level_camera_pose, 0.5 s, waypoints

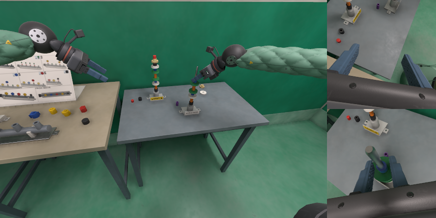R 174 311 634, -55 71 44, 63 0 78, 29. L -255 230 506, 65 71 28, 39 0 -92, 80. Camera 546, 0 64 77, 100 0 0
R544578408445571544563500578029 L436557377565571528539500408080

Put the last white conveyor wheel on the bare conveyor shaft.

R554572405445571545563500578034 L436557376
